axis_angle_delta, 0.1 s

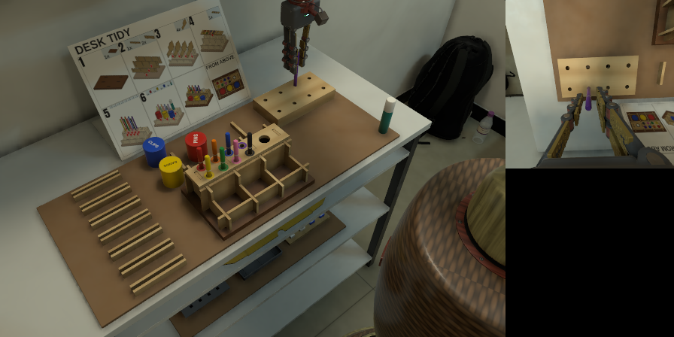R 617 -432 903, 0 0 -100, 37 93 0, 28. Base. Camera 182 521 1604, 35 -58 -74, -86 -51 -1

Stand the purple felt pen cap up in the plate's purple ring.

position: 0.0 0.0 0.0; rotation: -0.65 -0.76 -0.02 0.1; gripper: 0.0
base: 0.0 0.0 0.0
